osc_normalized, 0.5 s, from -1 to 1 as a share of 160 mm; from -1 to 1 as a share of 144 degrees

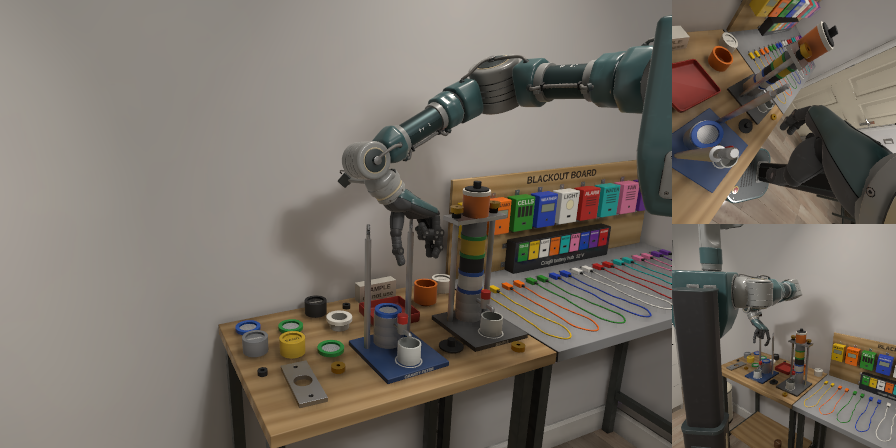R 468 -115 242, -23 12 -96, -41 -91 -2, 66, tips 15 6 125, 23 87 125, 6 87 126, -10 40 66, -21 39 59. Base. Camera 93 777 595, 51 -81 -29, -85 -53 -1

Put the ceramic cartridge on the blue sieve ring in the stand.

[-0.047, -0.233, 0.311, 0.009, 0.013, -0.205, -0.37, 0.000, 0.000, 0.000, 0.000, 0.000, 0.000, 0.000, 0.000, 0.000, 0.000, 0.000, 0.000, 0.000, 0.000, 0.000, 0.000, 0.000, 0.000]
